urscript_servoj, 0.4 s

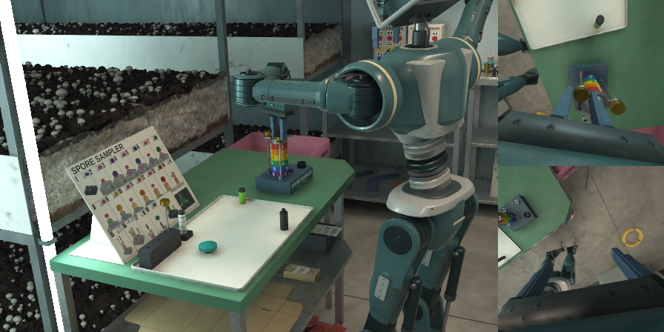R joints -9 127 34 105 -49 99 -148, 354 -325 1316, 0 0 -100, 0 -100 0, 110. L joints 93 28 -94 92 -87 87 150, 479 92 1063, -1 0 -100, 100 -8 -1, 31. Torso joints 499. Base. Camera -866 1485 1653, 69 -64 -34, -69 -72 -6
servoj([-0.1595, 2.2134, 0.5987, 1.8265, -0.8490, 1.7262, -2.5776]) # right
rq_move(0) # right
servoj([1.6173, 0.4811, -1.6433, 1.6101, -1.5245, 1.5177, 2.6119]) # left
rq_move(183) # left
set_torso([0.499])
set_base([0.000, 0.000, 0.0000])

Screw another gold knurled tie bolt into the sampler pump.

servoj([1.6171, 0.4808, -1.6428, 1.6096, -1.5240, 1.5184, 2.6049]) # left
rq_move(187) # left
